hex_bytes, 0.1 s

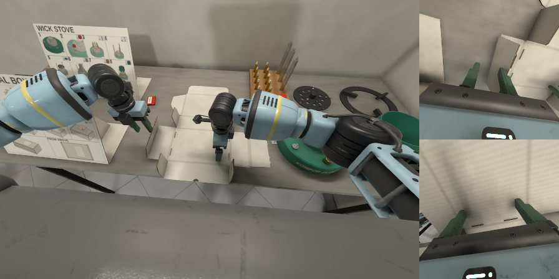R 39 518 299, 0 100 0, 9 0 100, 109. L -252 455 336, 9 100 0, 99 -9 -9, 42. Base. Head 5 58. Camera 533, 0 85 53, 100 0 0

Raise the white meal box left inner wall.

80080080080080080000C8018527F0739807802784800800800800800
